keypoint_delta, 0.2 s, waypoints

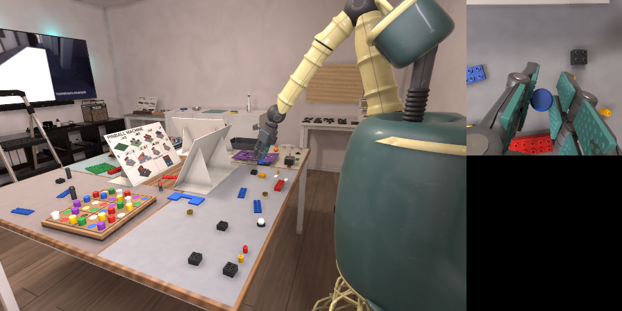R 122 366 1152, -30 91 29, 69 0 73, 23. Base. Camera 520, -1 30 95, 100 3 0

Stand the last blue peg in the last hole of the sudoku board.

R459494469507502500496503490 B500500500
